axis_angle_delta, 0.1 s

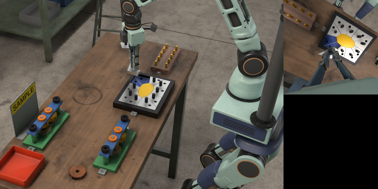R 481 65 107, -4 -5 -100, -80 61 0, 12. Base. Camera -248 1374 1126, 37 -70 -62, -87 -49 3

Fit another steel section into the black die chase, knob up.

position: -1.8 0.6 -2.1; rotation: 0.01 0.06 -1.00 7.5; gripper: 0.0
base: 0.0 0.0 0.0
